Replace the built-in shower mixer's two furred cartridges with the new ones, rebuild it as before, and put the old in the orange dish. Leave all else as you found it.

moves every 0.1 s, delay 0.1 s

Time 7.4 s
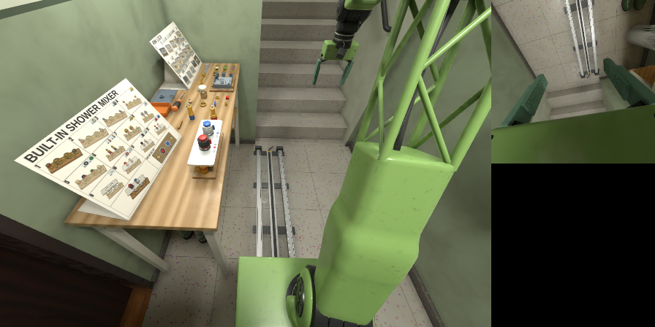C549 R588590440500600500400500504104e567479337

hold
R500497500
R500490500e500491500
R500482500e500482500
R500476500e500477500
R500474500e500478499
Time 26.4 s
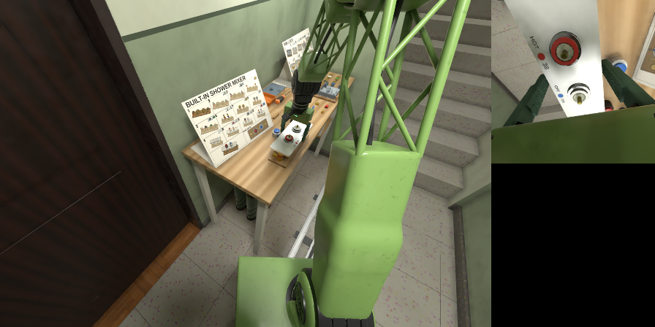C549 R557640416500600500419500558096e555484347

R500496500500500500490
R500489500
R500480500
R500473500
R488471496500496500500
R468476489500489500500
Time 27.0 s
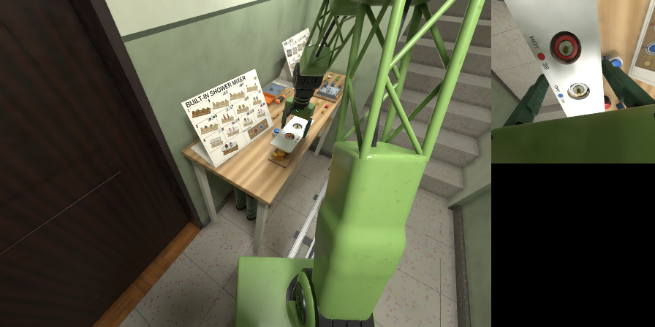C549 R557631416500600500418500558095e553479339

R451487480500480500500
R446500470500472500500
R449512461500467500500
R455521455500465500500
R464529452499464501500
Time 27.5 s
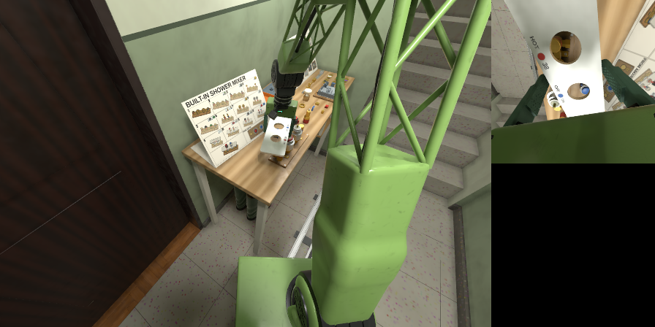C549 R532630401501600501401501515095e540475330

R472536450499464501500
R481540454499465500500
R489542463499465500500
R495539476499469500500
R498530487500476500500
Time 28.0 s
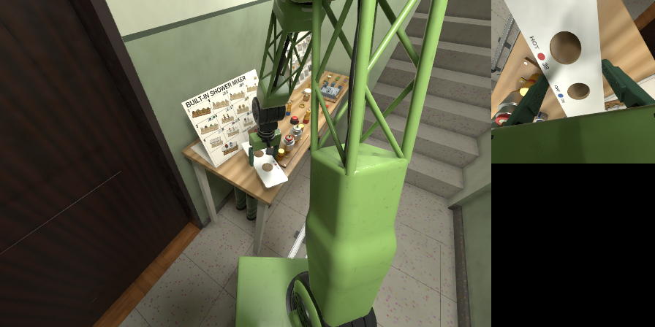C549 R520650379500600500413500451095e531480339

R500518495500485500500
R501507499
hold
hold
hold
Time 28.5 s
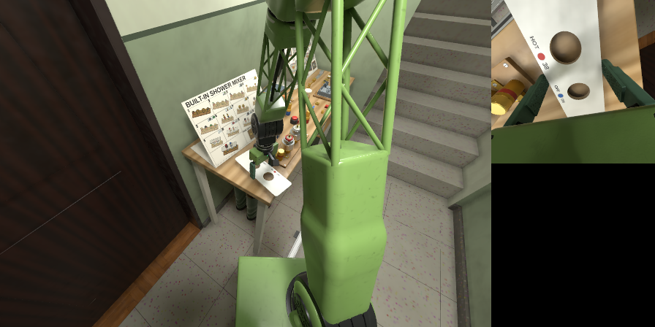C549 R520657377500600500423500436095e529483343

R500503500501500501500
R500506500
hold
R500501500
hold
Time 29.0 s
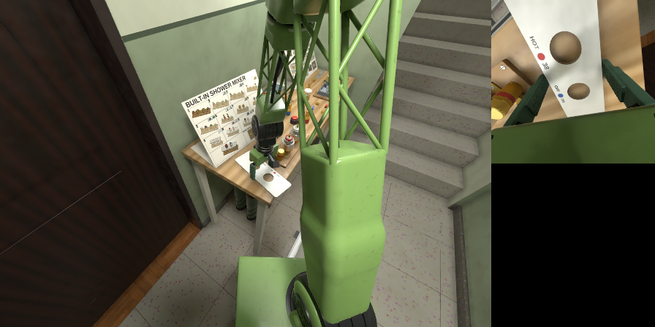C549 R520658377499600501423500436096e529484345

R500500500
R500500500501500500510
hold
hold
hold
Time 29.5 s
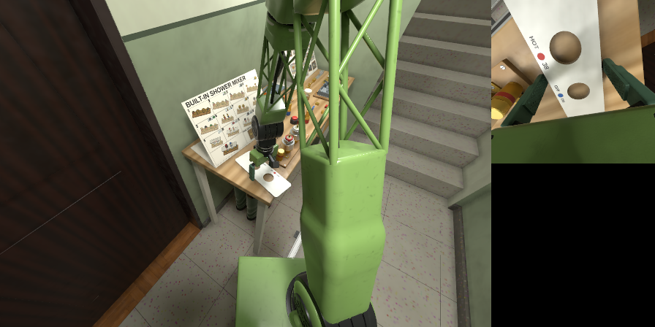C549 R520658377499600501423500436104e529484345

R500499500
R500493500499500500500
R501484500
R503472502499499499500
R506463506499497499500
R513458513500495500500
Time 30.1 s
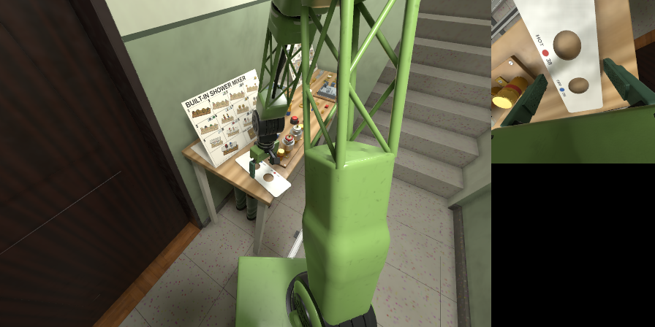C549 R521650378500600500424500436104e533478334

R522457521500494500500
R528461528500493500500
R532467533500493500500
R536475536500493500500
R537481537500493500500
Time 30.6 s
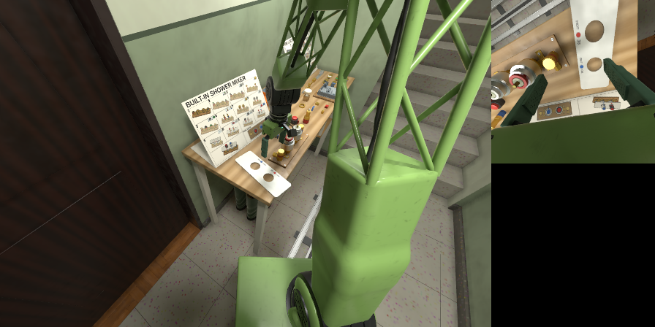C549 R535629391499600500432500427104e545472324

R535489536500493499500
R532496532500493499500
R523505524500494500500
R515511515501496500500
R507509507
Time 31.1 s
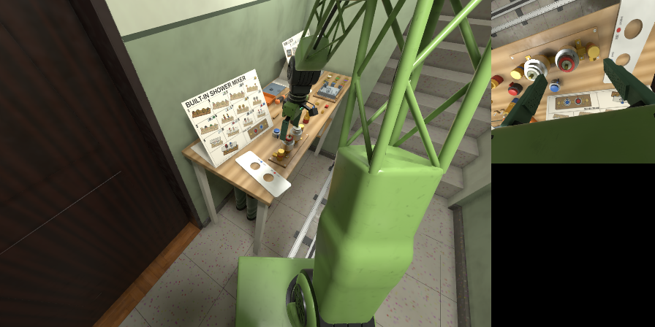C549 R550627407499600499441499419104e551476332

hold
hold
hold
R500506499500500500460
R500512499500500500460
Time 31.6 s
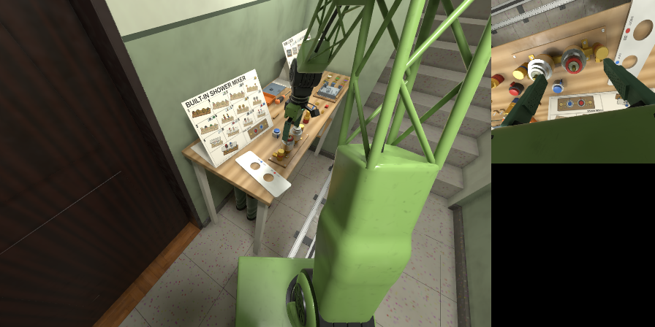C549 R552628408500600500442500419104e552477334

R500518500500500500460
R500521501500500500469
R500521501
R500519500
R500514499
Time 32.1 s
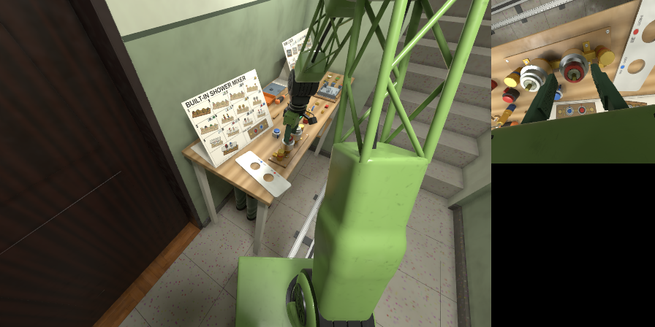C549 R552638408500600500442500419060e552481342

R500510500
R500505500
hold
hold
R500500500500500500460
R500500500500500500460
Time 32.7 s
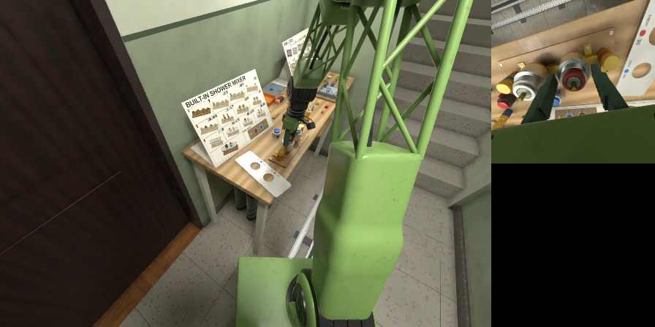C549 R552642408500600500442500419060e552482344

R500500500500500500460
R500500500500500500460
R500500501500500499490
R500500500500500499490
R500497500500500500490
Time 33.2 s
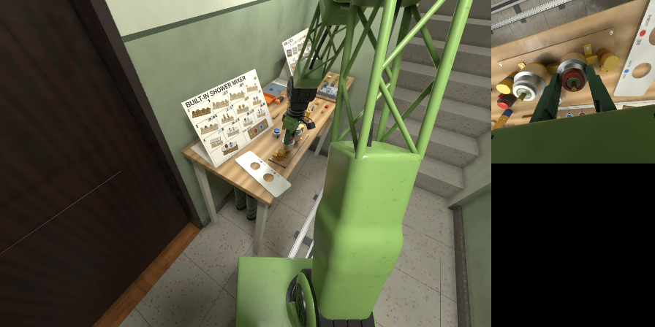C549 R552642408500600500442500419043e551482344

R500486500
R500473500
R500458499
R498451501
R489460508
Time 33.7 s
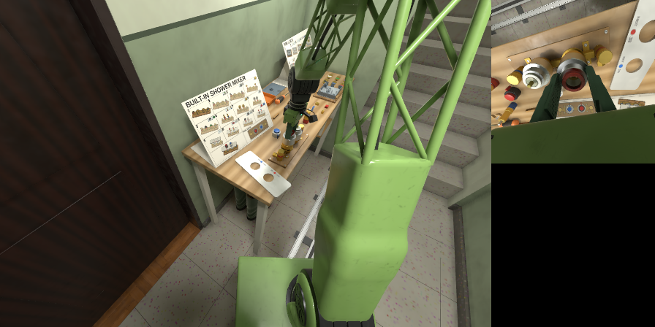C549 R552628408500600500442500419043e551476331

R480480516
R473508522
R471530523
R474544522
R479545518
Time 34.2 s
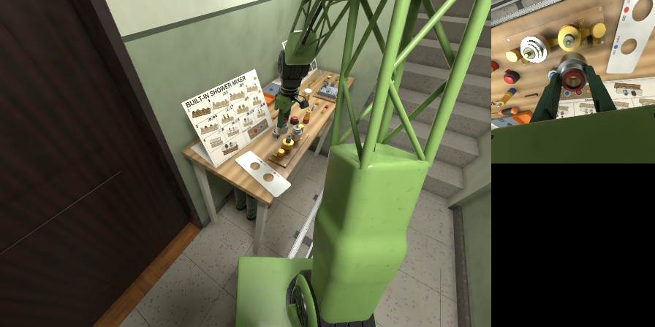C549 R540629417500600499442500419043e545481342

R484541512
R489536508
R495527504
R498518502
R499510500
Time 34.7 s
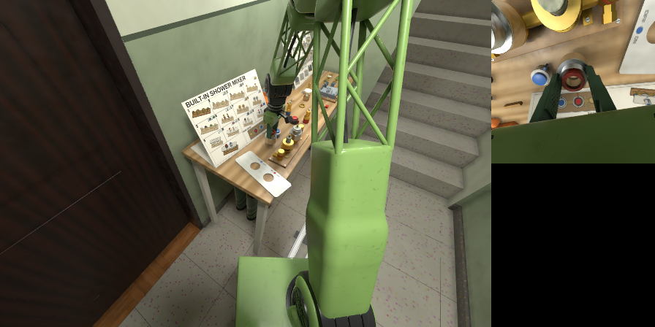C549 R534648422500600500442500419043e541490357

hold
hold
hold
R500505500
R501510500
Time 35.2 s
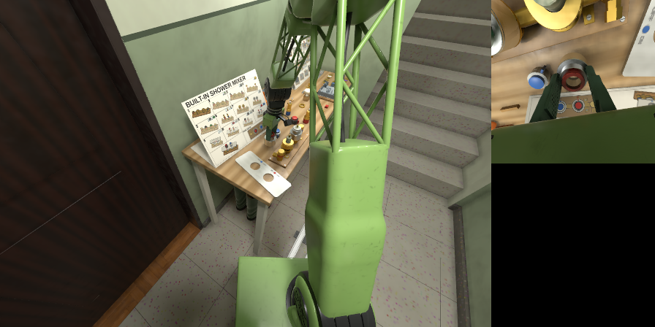C548 R534650422500600500442500419043e541491358

R501509500
hold
hold
hold
R500500500500500500517
hold
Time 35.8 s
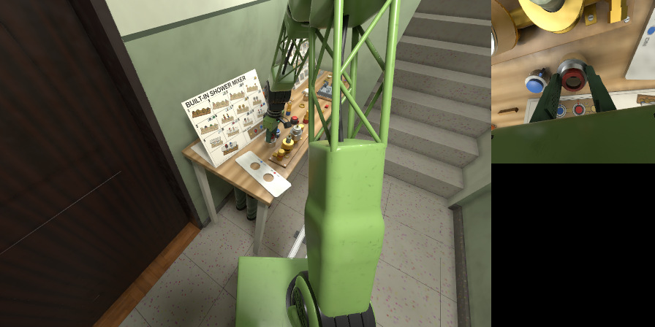C549 R534652422500600500442500419043e541492359

hold
hold
R500492500
R500477500
R508465501
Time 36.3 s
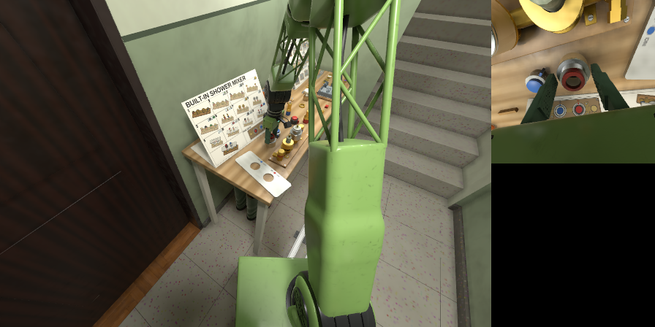C549 R534650422500600500442500419060e541490356

R522460502
R538463504
R548468504
R552479505
R551491505
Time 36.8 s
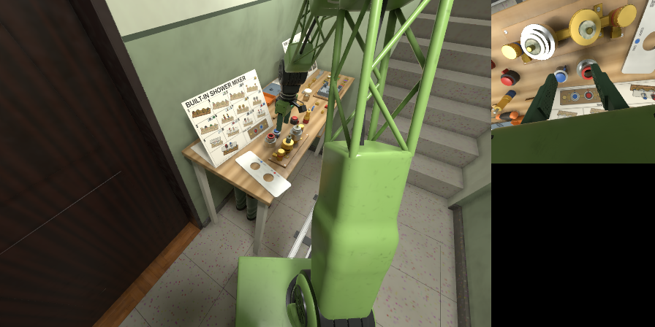C549 R551631424500600500442500419060e553482345

R538508504
R518525502
R504531500
R500525500
R500514500
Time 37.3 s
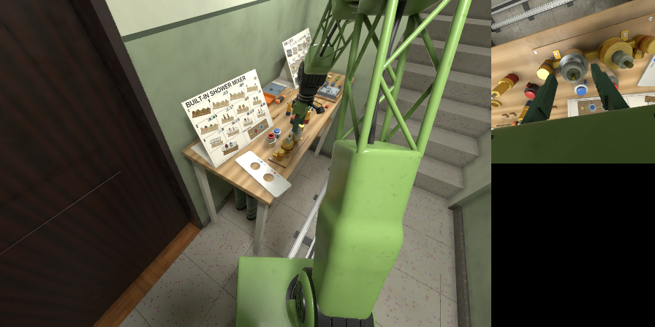C549 R564639425500600500442500419060e558487352

R499507500
hold
hold
hold
R500500500500500500460
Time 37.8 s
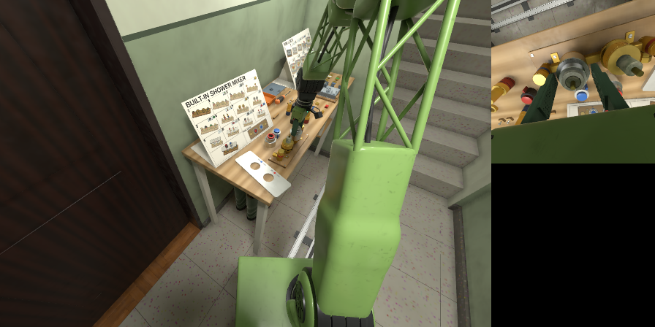C549 R564642425500600500442500419060e558488353

R500499500500500500460
R500500500500500500460
R500500500500500500460
R500500500500500500490
R500500500500500500490
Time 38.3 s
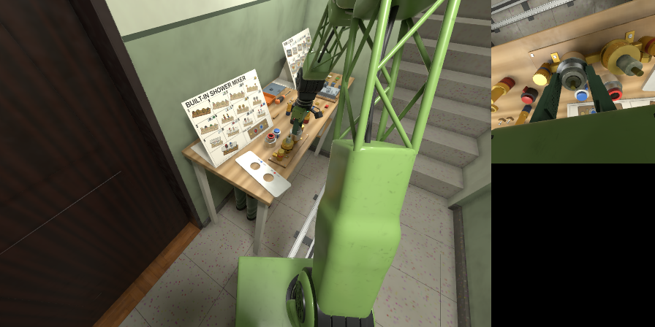C549 R564642425500600500442500419043e558488353

R500493500500500500490
R500480500
R500464500
R500452500
R507454507
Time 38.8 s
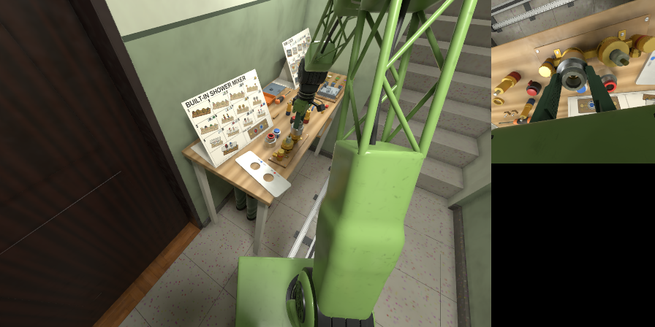C549 R564628425500600500442500419043e558482344

R521466521
R533489534
R539511540
R539530540
R536542537
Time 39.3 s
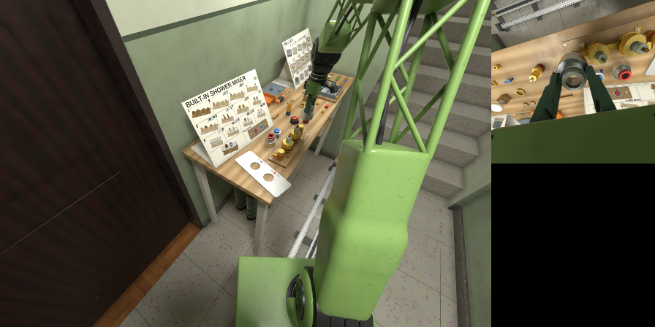C549 R580625441500600499442499419043e566488353

R530547530
R521547521
R513541512
R506532506
R502519502
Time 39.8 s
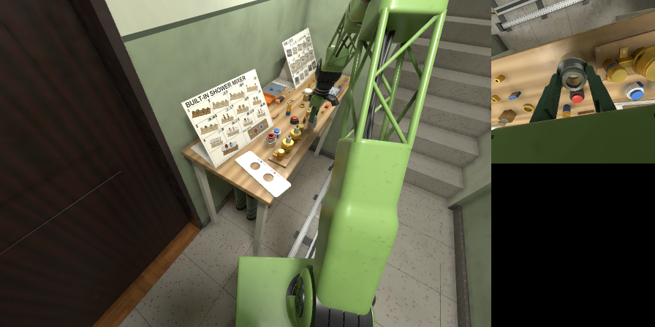C549 R590647451500600500442500419043e574502370

R500508500
hold
hold
hold
R500506500
R500511500
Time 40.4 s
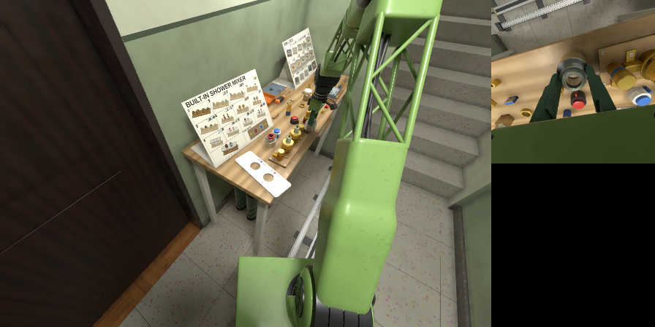C548 R590650451500600500442500419043e574503372

R500509501
R500502500
hold
hold
R500500500500500500521
hold
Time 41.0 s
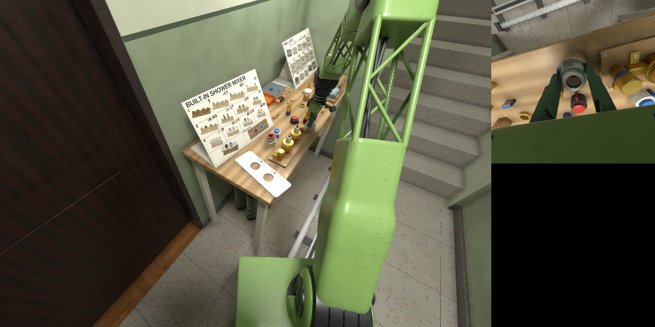C549 R590652451500600500442500419043e574504373

hold
hold
hold
hold
R500498500
R500485500
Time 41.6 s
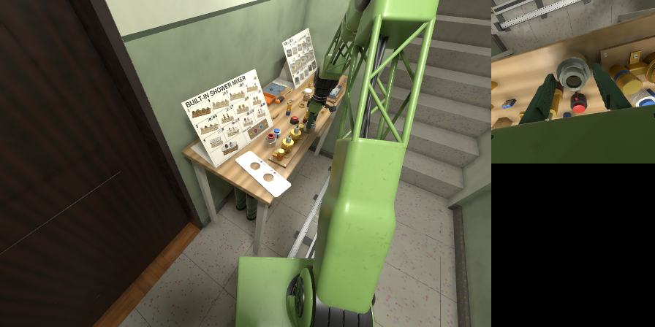C549 R590652451500600500442500419064e574504373

R499471499500503500500
R496468496500516500500
R492475492500531500500
R488481486500538500500
R484483481500540500500
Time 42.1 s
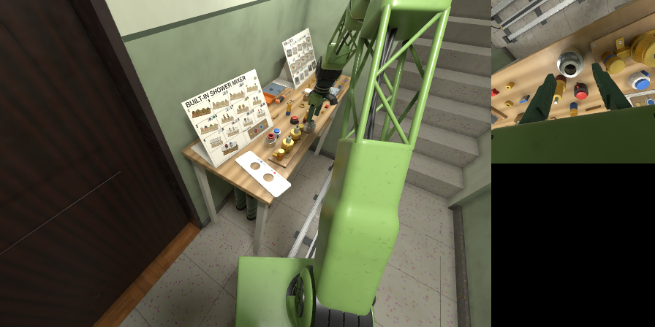C549 R587639448500600500420500440064e571496364

R482485479500540500500
R482487479500540500500
R481488478500539500500
R480489478499539501500
R481490478500539501500
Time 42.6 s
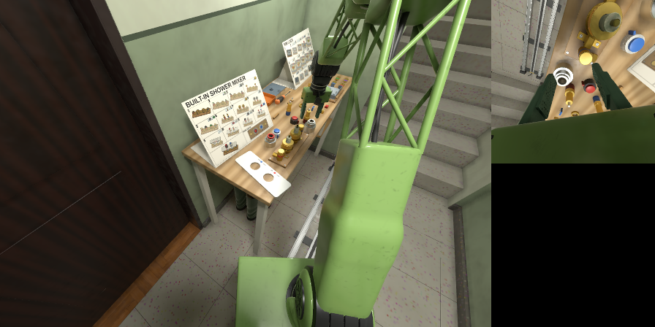C549 R578632437501600500400500509064e565488353

R482492478500538500500
R480492478500538500500
R480493478499538500500
R481494478499538501500
R481495478500538501500
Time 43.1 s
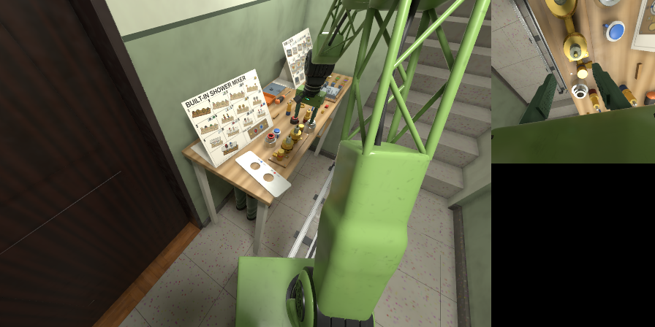C548 R567627426500600500430500572064e559482344

R481496477500538500500
R480497478500537500500
R480499479500537500500
R481500477500538500500
R482505480500538500500
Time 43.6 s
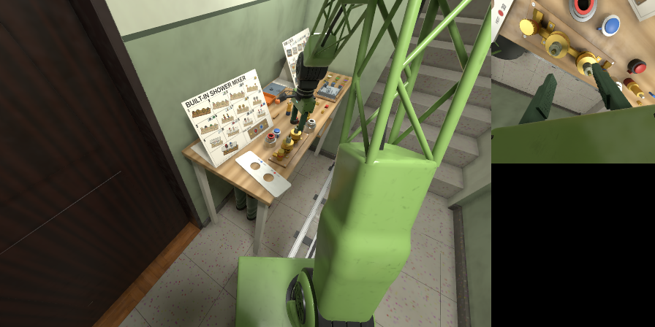C549 R557626414500600501493500600064e553477335

R486511484499539501500
R491521489499540501500
R495533495500540500500
R498539499500539500500
R500536500500539500500
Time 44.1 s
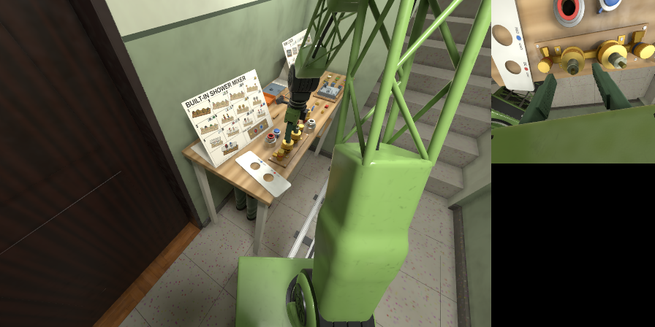C548 R551635408500600500555500583064e551479339

R501528500500540500500
R500520500500540500500
R500512500500531500500
R500505500500515500500
hold
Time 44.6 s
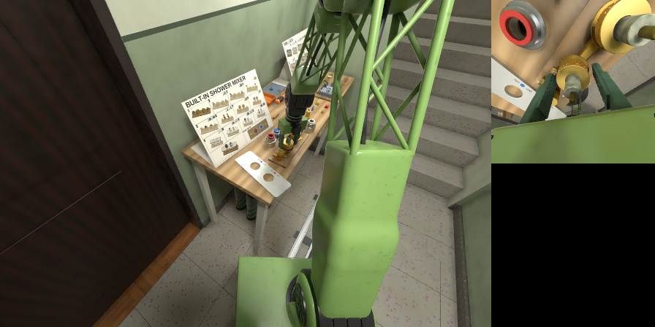C549 R551649408500600500596500527064e551485350

hold
hold
R500500500500500500460
R500500500500500500460
R500500500500500500460
R500500500500500500460
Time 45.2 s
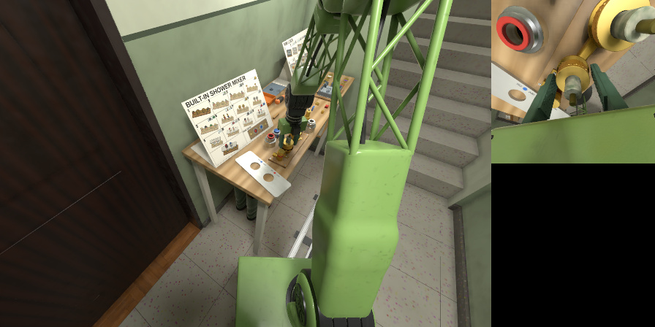C549 R551649408500600500597500526050e551485350

R500500500500500500490
R500500500500500500490
R500500500500491500490
R500499500500475500500
R500499500500462500500
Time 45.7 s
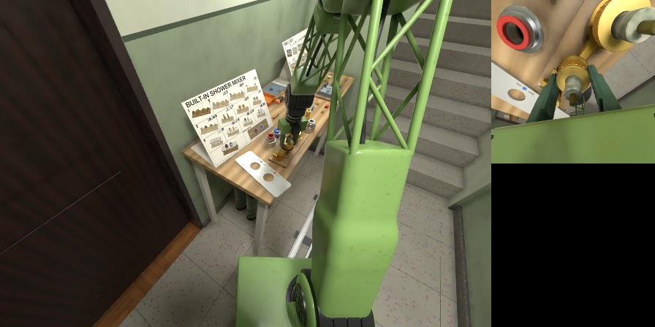C549 R551649408500600500595500530050e551485350

R500499499500458500500
R501499499500458500500
R501499499500458500500
R501499499500458500500
R500499499500459500500
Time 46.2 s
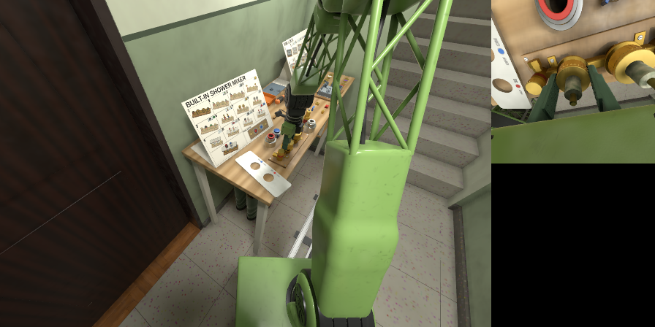C549 R551649408500600500544500590049e551485350

R500499499500459500500
R501499499500459500500
R501499499500459500500
R501499499500459500500
R500499499500458500500
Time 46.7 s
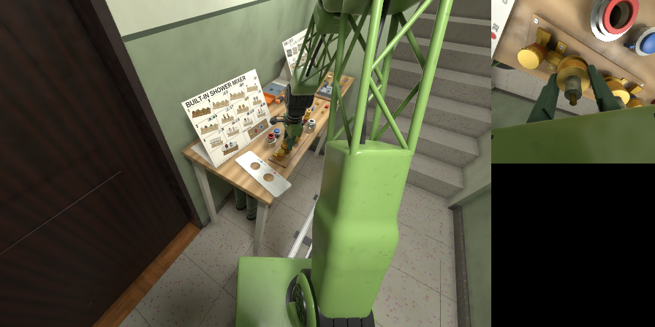C549 R551649408500600500470500596049e551485350

R500499499500458500500
R501499499500459500500
R501499499500459500500
R501499500500459500500
R500499500499459500500
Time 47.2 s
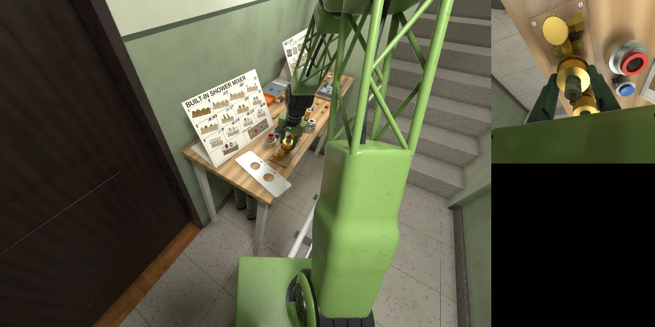C549 R551649408500600500412500548049e551485350

R500499499500459500500
R500499499500459500500
R501500499500459500500
R501500500500459500500
R500500500500459500500
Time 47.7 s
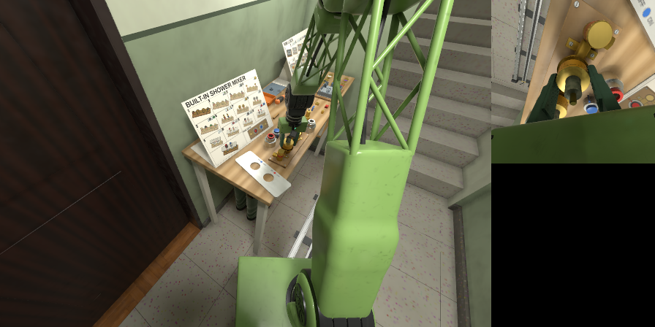C549 R551649408500600500402500482049e551485350

R500500500500459500500
R500500499500459500500
R500500499500459500500
R500500500500459500500
R500500500500459500500
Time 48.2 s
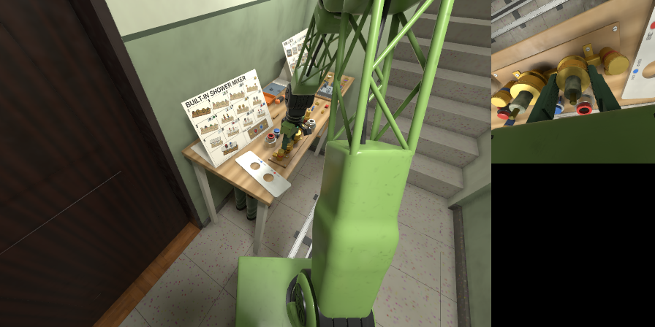C549 R551649408500600500441500419049e551485350

R500500500500459500500
R500500499500459500500
R500500499500459500500
R500500499500459500500
R500500499500459500500
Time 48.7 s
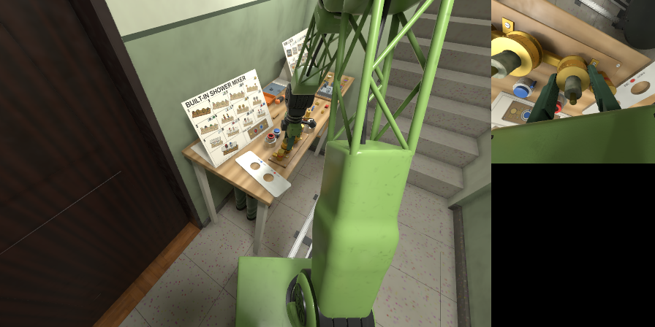C549 R551648408500600500520500402049e551485350

R500500499500459500500
R500500499500458500500
R500500499500458500500
R500500499500459500500
R500500499500460500500
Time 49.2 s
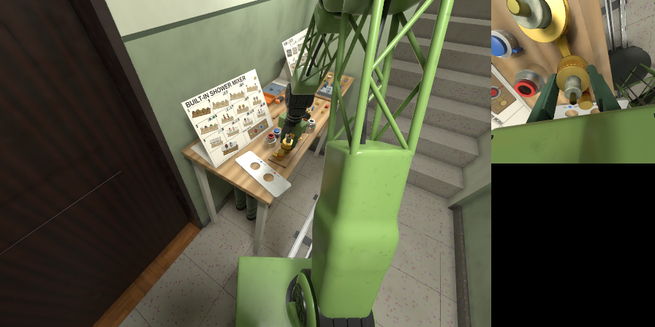C549 R551648408500600500583500444049e551485350

R500500499500471500500
R500500499500487500500
hold
hold
R500500499500501500510
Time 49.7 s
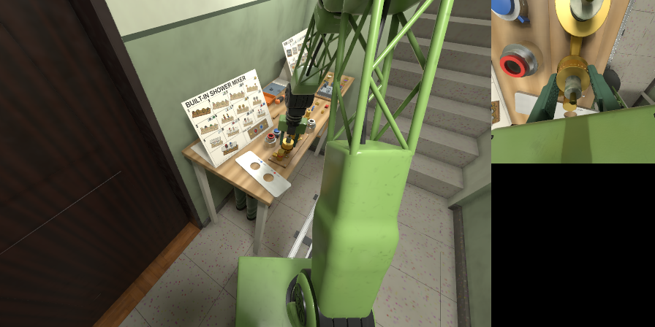C549 R551648408500600500597500475049e551485350

R500500499500501500509
hold
hold
R500500500500505500500
R500500500500520500500
